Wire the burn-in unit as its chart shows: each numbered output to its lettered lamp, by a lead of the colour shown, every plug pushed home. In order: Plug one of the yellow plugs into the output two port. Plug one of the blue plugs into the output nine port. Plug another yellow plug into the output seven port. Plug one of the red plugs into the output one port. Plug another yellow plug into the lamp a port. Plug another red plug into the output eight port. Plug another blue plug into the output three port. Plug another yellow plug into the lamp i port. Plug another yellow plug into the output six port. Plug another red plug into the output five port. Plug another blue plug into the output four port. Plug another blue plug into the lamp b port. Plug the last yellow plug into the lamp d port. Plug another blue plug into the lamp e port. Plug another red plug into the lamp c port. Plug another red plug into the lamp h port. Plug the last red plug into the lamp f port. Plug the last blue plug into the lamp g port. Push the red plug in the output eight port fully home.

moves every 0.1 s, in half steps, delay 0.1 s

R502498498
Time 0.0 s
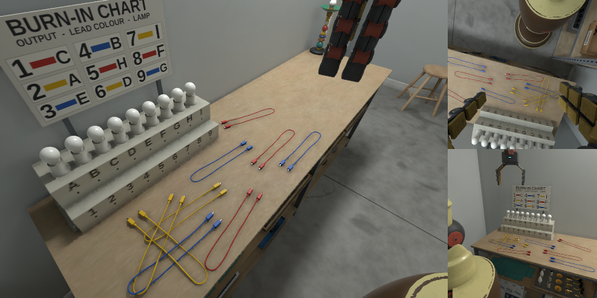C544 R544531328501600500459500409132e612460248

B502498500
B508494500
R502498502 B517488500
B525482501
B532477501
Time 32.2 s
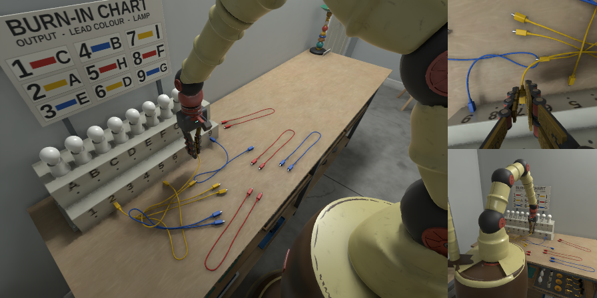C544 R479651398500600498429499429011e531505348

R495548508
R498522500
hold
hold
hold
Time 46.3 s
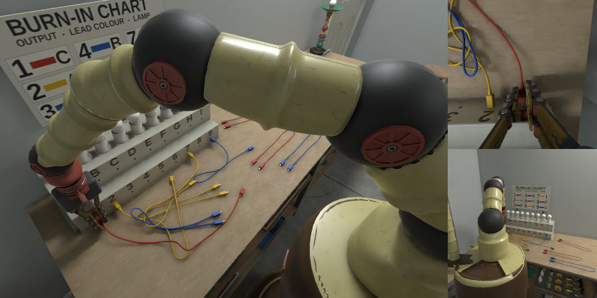C544 R412662333501600499434500425012e493528313

R487490513502500504500
R487490513
R485490515
hold
R502496500500500500500
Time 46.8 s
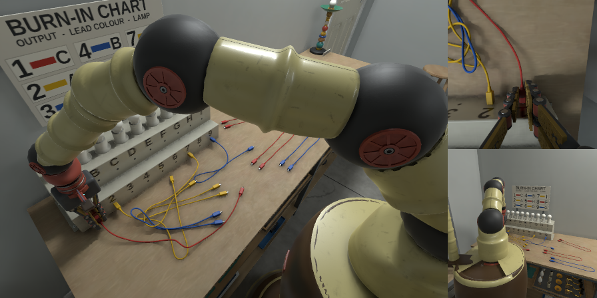C544 R411662334501600499434500424012e492529314

hold
hold
R502496502
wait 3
R504500500498500498500
R506504499496500498500
hold
hold
R502496500500500500500
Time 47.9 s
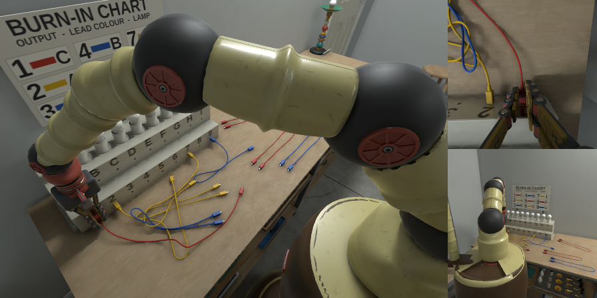C544 R411662334501600499435500424012e493529314

hold
hold
hold
R502496500500500500513
hold
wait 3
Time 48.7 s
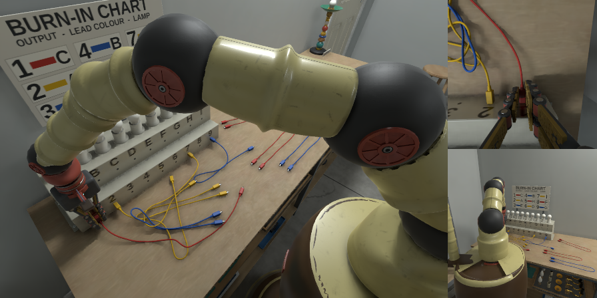C544 R411662334501600500435501424013e493529314

hold
hold
R508488499496500498500
R512478495
R518458500
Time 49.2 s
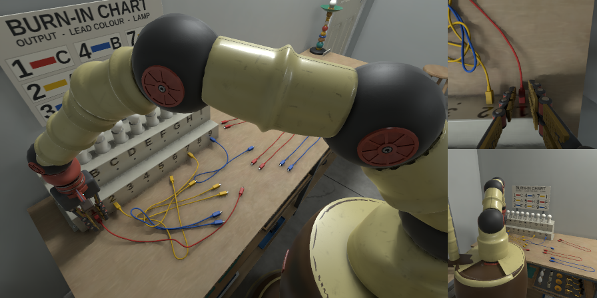C544 R411662334502600499435500424025e493529314

R527444508500502500519
R556448531500508500500
R590470552500518498500
R606488571500526498500
R603494585500530498500
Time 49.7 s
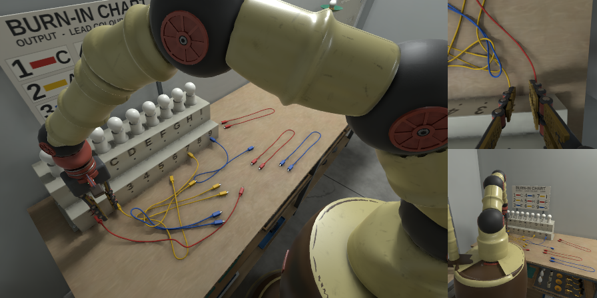C544 R422652339502600498430500429029e501516316

R596498596500532498500
R590498602500534498500
R586498605502532498500
R577496607502530498500
R565496592502524498500
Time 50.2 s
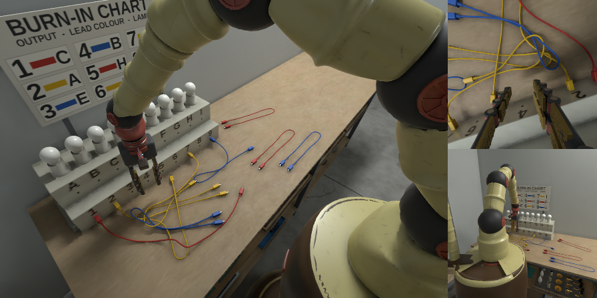C544 R447652364501600498412500452044e514508329

R548498574502516498500
R526498544
hold
hold
R500496496500500500500
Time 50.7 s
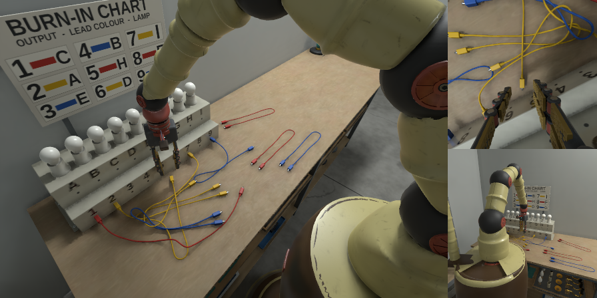C544 R458652380502600498407501463044e519508338

hold
hold
hold
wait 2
R502496496
hold
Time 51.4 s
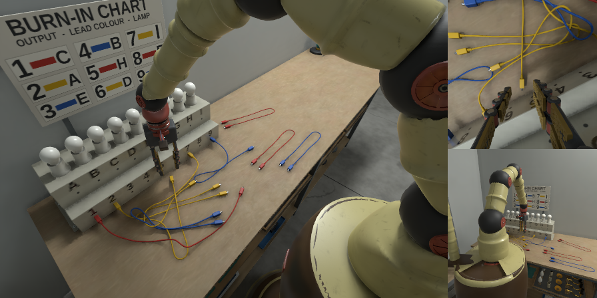C544 R458652380502600498407501463044e519508338

hold
hold
R502512498500502500478
R504528496
R506544495498504500500
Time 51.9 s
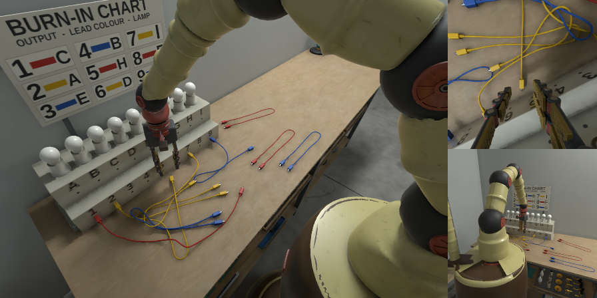C544 R458652379502600498407501464044e519508338

R504548494
R504548496498502500500
R504544496
R502534498500502502500
R502524498
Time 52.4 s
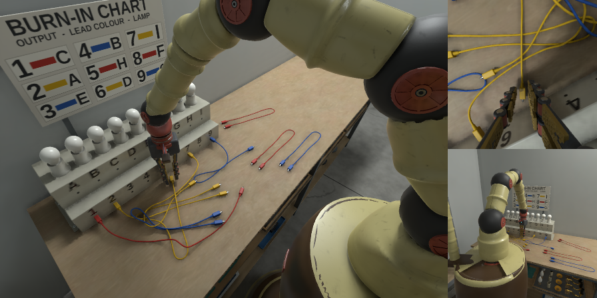C544 R459665378503600496406501466022e515516341

R502510500
hold
R502504500500500500478
hold
hold
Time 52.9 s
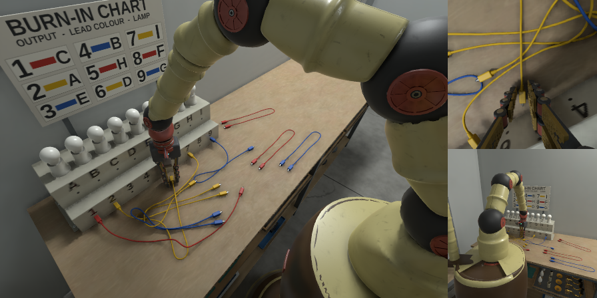C544 R458668378501600497406500466022e514518341

hold
hold
hold
hold
hold
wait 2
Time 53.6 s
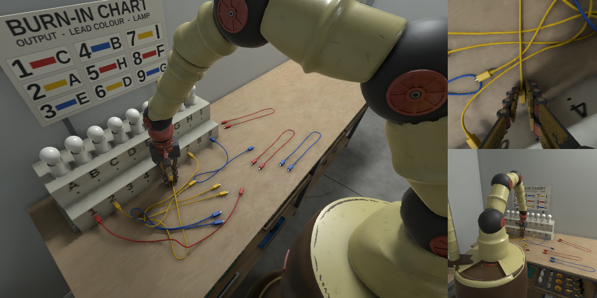C544 R458669378501600497406500466013e514519341

hold
hold
hold
hold
R506474499
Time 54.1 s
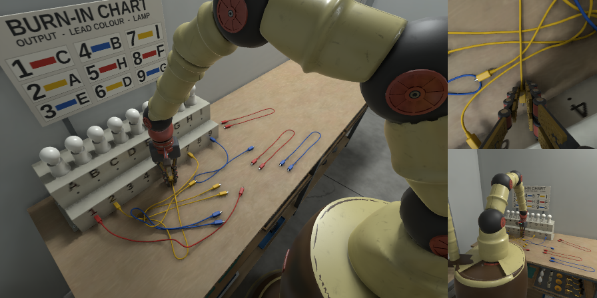C544 R458669378501600497406500466012e514518341

R506442499
R498404496500494500500
R493384487502486500500
R467388465502480500500
R443406441502476500500
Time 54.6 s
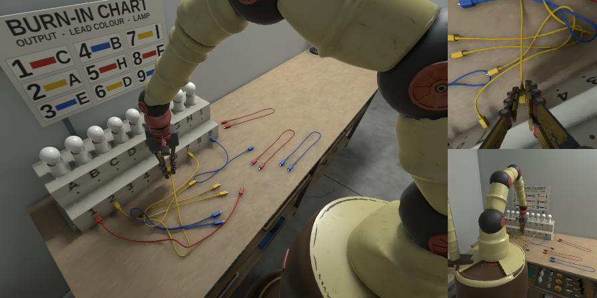C544 R458652377501600498408500462012e519507337

R420444419502474498500
R410474406502472500500
R408496400502472502500
R406496400502472504500
R408494402502474504500
